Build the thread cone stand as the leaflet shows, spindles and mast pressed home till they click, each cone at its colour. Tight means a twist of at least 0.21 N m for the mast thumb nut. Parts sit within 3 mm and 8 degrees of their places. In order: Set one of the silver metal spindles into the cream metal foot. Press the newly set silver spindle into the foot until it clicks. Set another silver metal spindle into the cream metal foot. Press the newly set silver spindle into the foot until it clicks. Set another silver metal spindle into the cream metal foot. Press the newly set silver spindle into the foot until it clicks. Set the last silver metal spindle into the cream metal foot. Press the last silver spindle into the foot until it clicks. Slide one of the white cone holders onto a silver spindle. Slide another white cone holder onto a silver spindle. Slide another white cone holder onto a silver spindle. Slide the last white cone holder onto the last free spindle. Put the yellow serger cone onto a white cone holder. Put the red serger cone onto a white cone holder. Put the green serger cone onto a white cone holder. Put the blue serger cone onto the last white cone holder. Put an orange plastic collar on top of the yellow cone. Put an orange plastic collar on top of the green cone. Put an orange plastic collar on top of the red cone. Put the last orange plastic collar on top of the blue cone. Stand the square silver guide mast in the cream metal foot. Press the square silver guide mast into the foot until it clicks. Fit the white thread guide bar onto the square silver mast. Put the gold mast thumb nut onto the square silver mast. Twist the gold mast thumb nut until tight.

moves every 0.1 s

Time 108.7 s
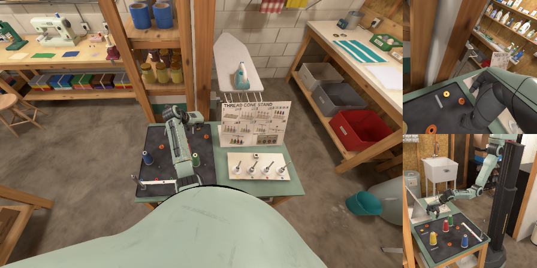C554 R490690402499599511586495551042t519514648i520597650m508553589r486548580e487651296 E512554

R451504521497485498500
R450504519497486497500
R450504517498488497500
R454504514499490498500
R461503511499491499500
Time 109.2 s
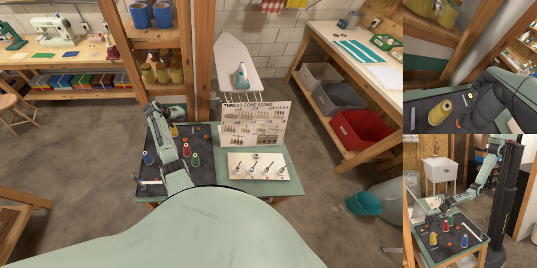C554 R460693413504600504569494572042t519514648i520597650m508553589r486548580e475640307 E512554

R478502506
R493500501
hold
R501500500
hold
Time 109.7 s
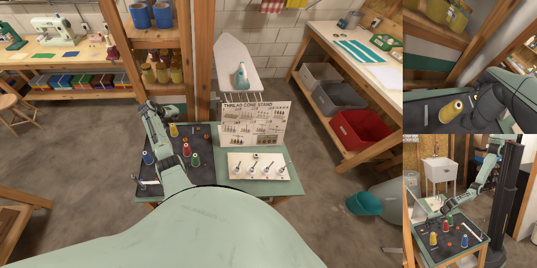C554 R454693415503600504566495575042t519514648i520597650m508553589r486548580e472638309 E512554

R500503501t500503500i500498500
R499512502t500506500i500495500
R498521503t500509500i500492500
R497523503t500511500i500490500
R498520503500500500500t500510500i500489500
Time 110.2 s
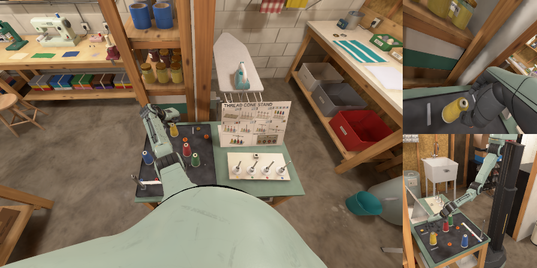C554 R453701416503600504566495575029t519523648i520589650m508553589r486548580e471635310 E512554

R499516501t500509500i501489500
R499511500t500507500i500495500
R500506500t500498500
Rt502505499i501492498m500500499r500501498
Rt502512497i502485496m500500496r500500496
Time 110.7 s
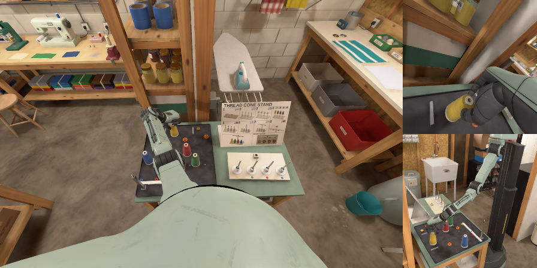C554 R453705417503600504566495575020t519528649i520582650m508553589r486548579e470634312 E512554

Rt502518496i503481495
Rm500500496r500500496
Rt502519495i503482495m500500496r500500497
R500501499m500500496r500500497
R503493498m500500496r500501497
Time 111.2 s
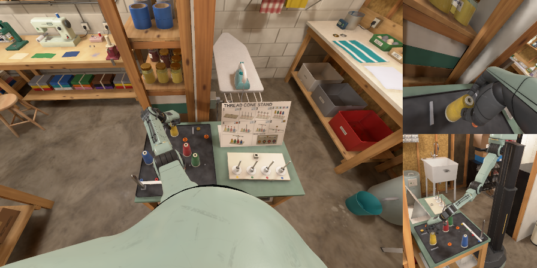C554 R453705417503600504566495575019t519529648i520581650m508553583r486548574e470634312 E512554

R507483495500499500500
R513477491500498500500t502518496m500500496r500501497
R520478486500498500500
R524479484500497500500m500501497r500501497
R527480481499496500500
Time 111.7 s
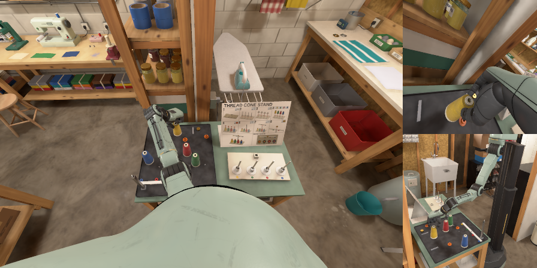C554 R461695411503600505563495578019t519529648i521581650m508553577r486550569e477644303 E512554

R530481480499496500500
R534481477500496500500r500501499
R538479473500495499500
R540479471499494499500
R542480472499494500500
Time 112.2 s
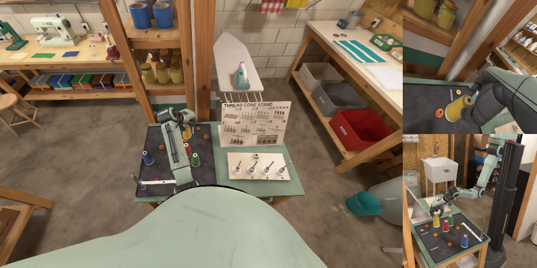C554 R480684397503600505555494583019t519529648i521581650m508554576r486551567e489655288 E512554

R542481472499494500500
R541482472499493499500
R542482472500493499500
R542482471500493500500
R542482471499493500500
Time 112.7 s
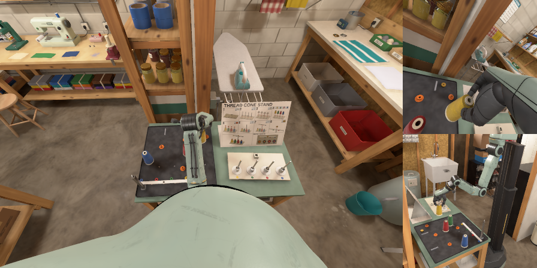C554 R503674381502600506544494590019t519529648i521581650m508554576r486551567e499661274 E512554

R542483471499493499500
R542485471499493499500
R542485472499494500500
R542485472499494500500
R543486471500494500500
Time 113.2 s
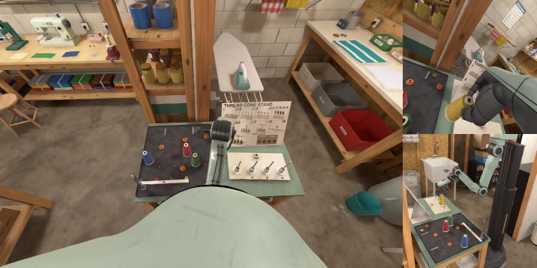C554 R524666367501600505533494594019t519529648i521581650m508554576r486551567e506663266 E512554

R543489470500494500500
R543490470499494499500
R542494472499495499500
R539501474499495500500
R529509480
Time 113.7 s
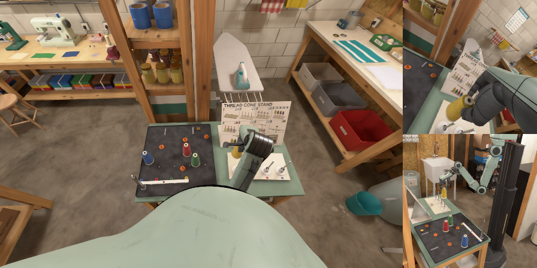C554 R549661349501600506520494598019t519529648i521581650m508554576r486551567e512664261 E512554

R518515488499499500500
R508513495
R502505499500500499500
hold
R500500500
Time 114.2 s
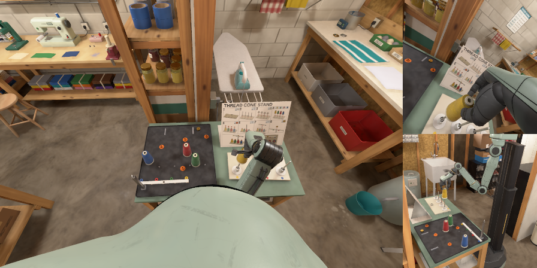C554 R554666345501600505519494598019t519529648i521581650m508554576r486551567e512664258 E512554

hold
R499509499
R499522499
R499535499
R499543500
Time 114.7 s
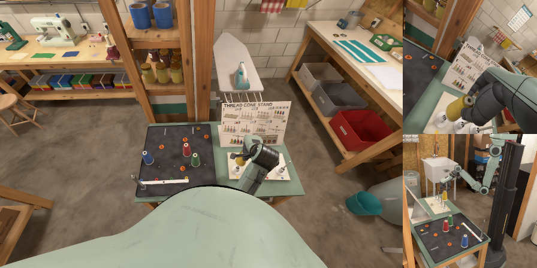C554 R554673345501600505519495598019t519529648i521581650m508554576r486551567e508665253 E512554

R499544500
R500541499
R500533499
R500525500t503519496
R500519500
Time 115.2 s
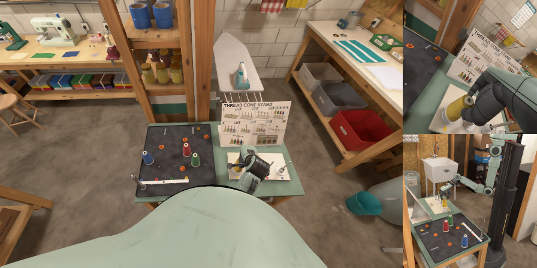C554 R553695345501600505519495598019t520529648i521581650m508554576r486551567e502666246 E512554

R500516500
R500511500
R500507500
hold
hold
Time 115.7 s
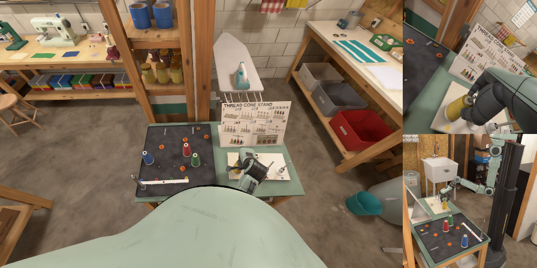C554 R553701345501600505519495598019t520529649i521581650m508554576r486551567e501666245 E512554

R500500499500501500500t502517496i502484496
R500500500500502500500t501508499i501493499
R500499500500502500500t500499500i501500500
R499499500500502500500i500501500
R499498500500502500500
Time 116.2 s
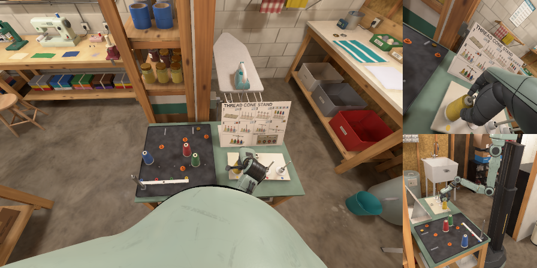C554 R553701345501600505522495597022t520527649i521583650m508554576r486551567e501666244 E512554

R500495500500502500500t500499500i499500500
R498484500t500498500i500501500
R493474503t500495500i500505500m500499502r500499502
R478475510t500492500i500509500m500499507r500498506
R463481516t499490500i499511500r500499506
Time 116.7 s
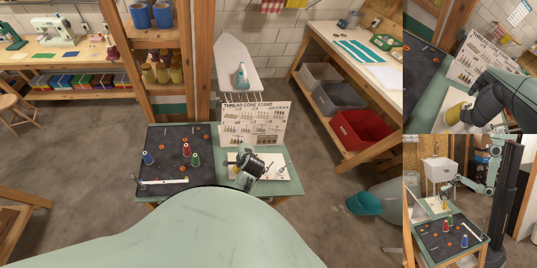C554 R551693346501600506524494597027t520524649i520586650m508553577r486551568e502666245 E512554

R454489519500499500500t499492500i499509500m500500507r500499507
R451495521t500495500m500500507r500499506
R451500521500498501500r500499505
R451502521i500501500
R451504521500499501500m500500501r500500502
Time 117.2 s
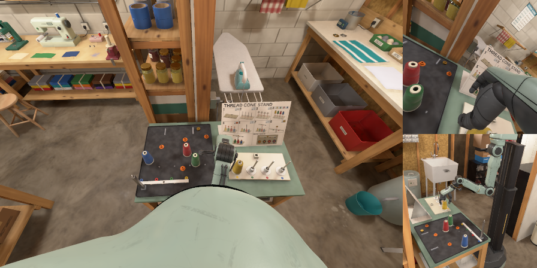C554 R522689359502600505522495597041t520514649i519597650m508552589r486548579e502666247 E512554

R451504521500499501500m500500501r500500501
R451505520500498501500
R451505520
R451505521
R452504521501499501500
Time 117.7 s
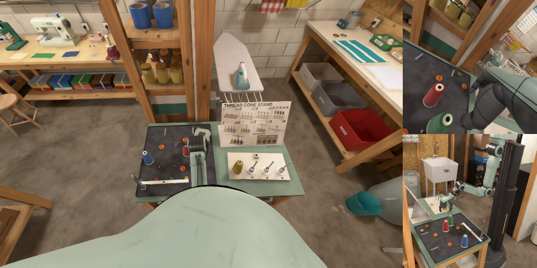C554 R495692370502600504521495598042t520514649i519597650m508552590r486548580e500665256 E512554

R456504519501498501500
R463503515
R479502508
hold
R501500500
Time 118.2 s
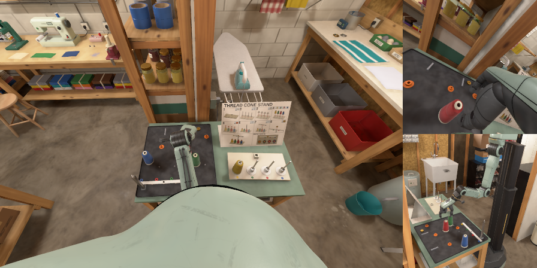C554 R480693377501600505519495598042t520514649i519597650m508552590r486548580e497664263 E512554

hold
R500500500500500500500
R500500500
R498506500t500504500i500496500
R496517500t500507500i500493500
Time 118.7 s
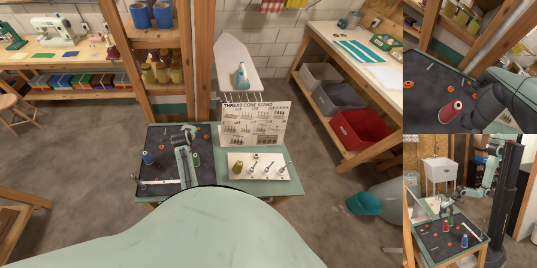C554 R479694377501600505519495598041t520515649i519597650m508552590r486548580e497664263 E512554

R495523500t500510500i500490500
R495522501t500511500i501490500
R497518501t500510500i501489500
R499513500t500510500i501494500
R500508500t500498500i500494500
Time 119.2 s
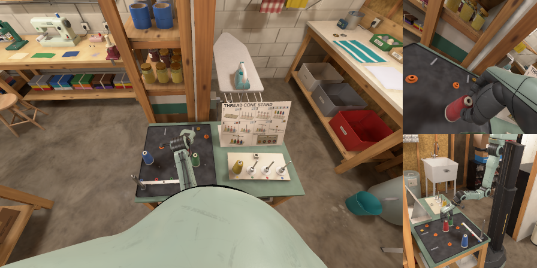C554 R477705377501600505519495598020t520528649i520583650m508552590r486548580e497664262 E512554

R500505500t500504498i500493498m500500499r500500499
Rt501512497i502486497m500500496r500500496
Rt502520495i503482494
Ri503483495m500500496r500500496
Ri503482495m500500496r500500497
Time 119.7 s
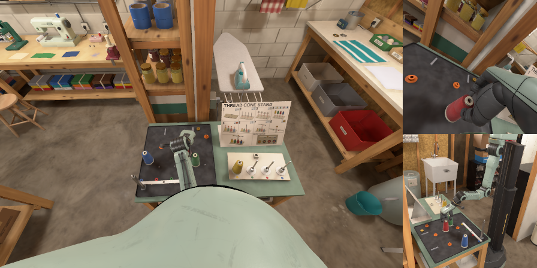C554 R477705378501600505519494598019t520529648i520581650m508553585r486549575e497664262 E512554

Rm500500496r500500497
R501496500m500500496r500501497
R504485500
R513475501m500500496r500501497
R526469503
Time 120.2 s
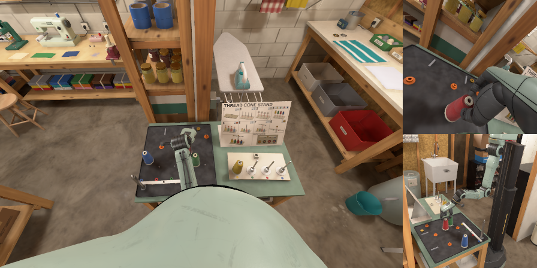C554 R480700377501600505519495598019t520529648i521580650m508553579r486550571e498664262 E512554

R538469503m500501497r500501497
R546473503
R549477501
R550479500m500501499r500501499
R551481498
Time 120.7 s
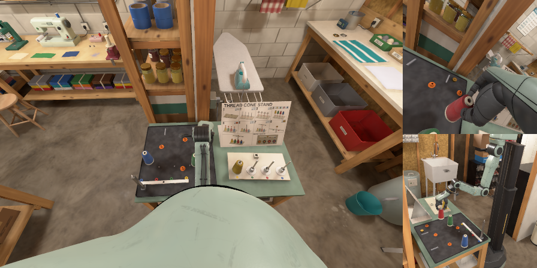C554 R504686378500600505519495598020t520529648i521580650m508554576r486551568e502663265 E512554

R552482496
R552482494
R552483493
R551483491
R550483489
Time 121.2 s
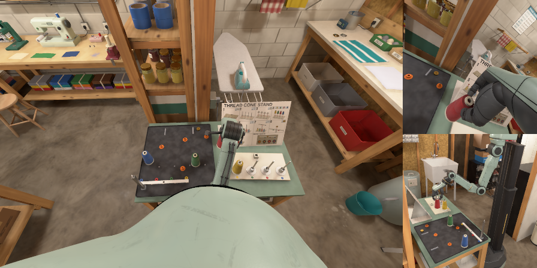C554 R533676374500600506519495598020t520529648i521580650m508555576r486551567e509662269 E512554

R550483487
R550483486
R550483483
R549484481
R548485479
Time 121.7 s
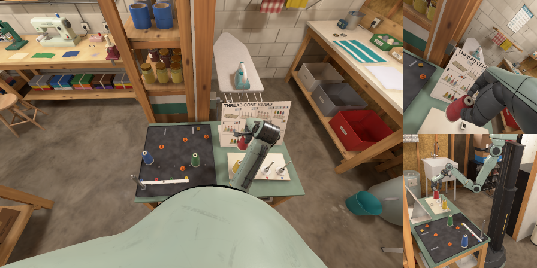C554 R561667365500600506519494598020t520529648i521580650m508555576r486551567e520660272 E512554

R548486478
R547488476
R547490474
R545494473
R542499473
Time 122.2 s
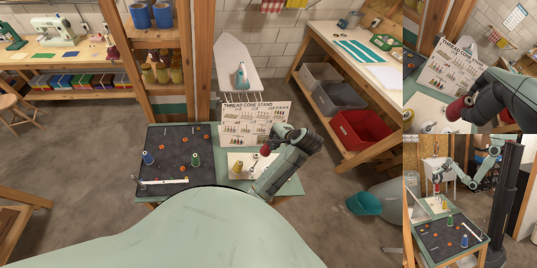C554 R587661351500600506519494598020t519529648i521580650m508555576r486551567e533656272 E512554

R533506478
R521514485
R510514492
R502507497
Rt503519496
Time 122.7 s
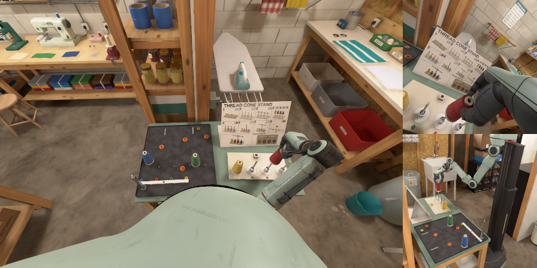C554 R597666344500600505519495598020t519529648i521580650m508555576r486551567e536656269 E512554

R500500501
R500500501500500499500
hold
hold
R500512499
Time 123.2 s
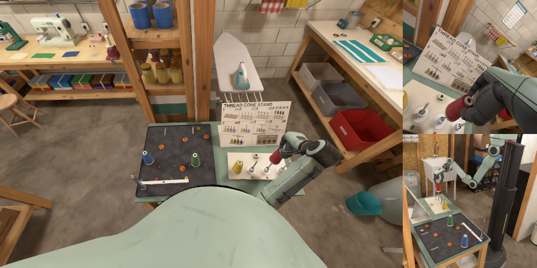C554 R597666344501600505519495598020t520529648i521581650m508555576r486551567e536656269 E512554

R500527498
R500538499
R500543500
R499542500
R499537499
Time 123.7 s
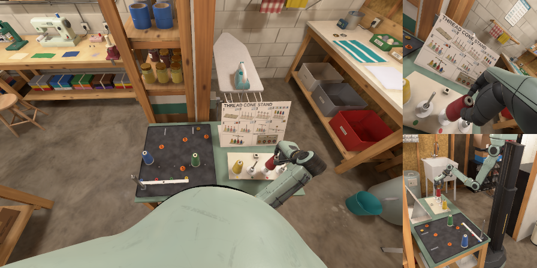C554 R597686344501600505519495598020t520529648i521581650m508555576r486551567e530660264 E512554

R500530499
R500523500
R500518500
R499515500
R499509500
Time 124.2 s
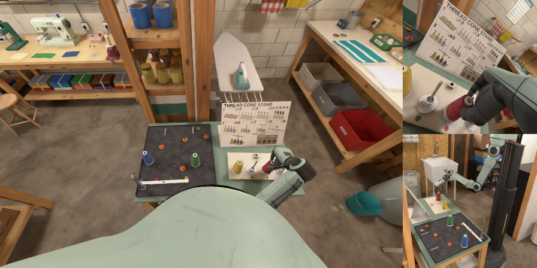C554 R597699344501600505519495598020t520529648i521581650m508555576r486551567e527661262 E512554

R500505500
hold
R500500500
hold
hold
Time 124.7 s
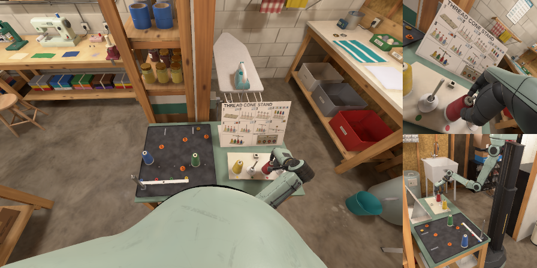C554 R597701344501600505519495598020t520529648i521581650m508555576r486551567e526661262 E512554

R500500500500501500500t501510498i501491498
R500500500500502500500t499500500i500499500
R500499500500502500500t500499500i500501500
R500498500500502500500
R500497500500503500500t501500500i500501500
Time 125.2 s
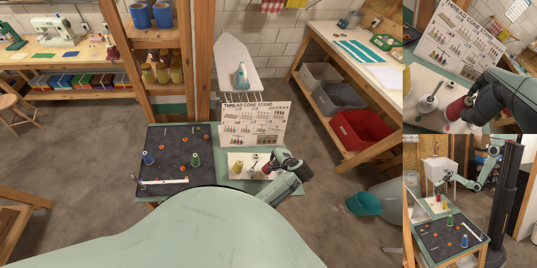C554 R597701344501600505522495597023t520527649i521583650m508555576r486551567e526661262 E512554

R499494500t500499500
R497484500500501500500t500495500i500505500m500500501r500500501
R493474500500501500500t500492500i500509500m500499506r500498506
R478472503500503500500t500490500i499511500m500499507r500497508
R460477505499504501500t500492500i499510500m500500507r500497508
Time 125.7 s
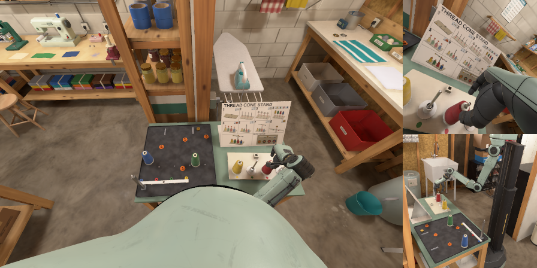C554 R595692344502600506525494597032t520521649i521590650m508554580r486550571e523662261 E512554

R449485506499505500500m500500507r500499506
R446492507500506500500m500499506
R446498507500507501500
R446501507500507501500r500500501
R446503507500507501500m500500501
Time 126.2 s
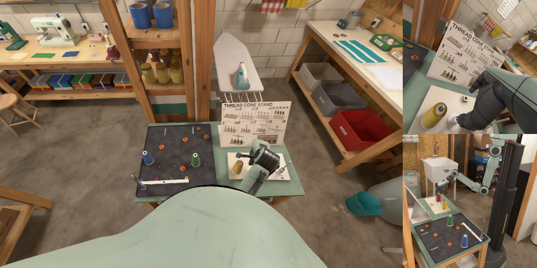C554 R564686348502600504538495593042t520514649i520597650m508553589r486548579e508665253 E512554

R446504507500507501500r500500501
R448504507500507500500
R451505506501507500500
R452505506501507501500
R451505506500507501500
